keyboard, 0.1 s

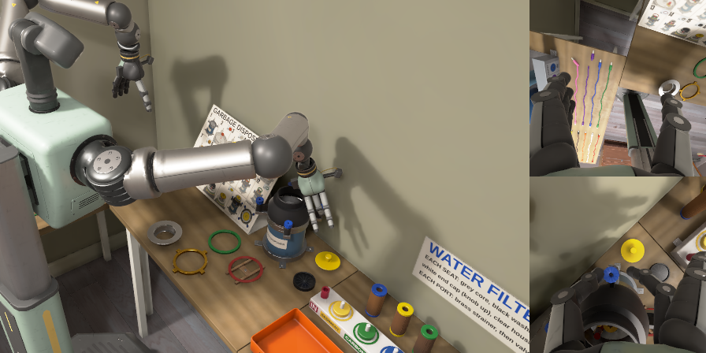R 248 1001 1187, 40 92 2, 2 2 -100, 32, tips 0 -29 146, 23 101 130, 0 21 146, -23 101 130. L -382 853 1519, 0 100 -1, 76 -1 -64, 126, tips 0 76 145, 23 -74 147, 0 -74 147, -23 -74 147. Base. Camera 1201, 4 60 80, 100 -7 0

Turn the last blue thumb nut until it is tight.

R> d2 w6 x5 L> d1 s1
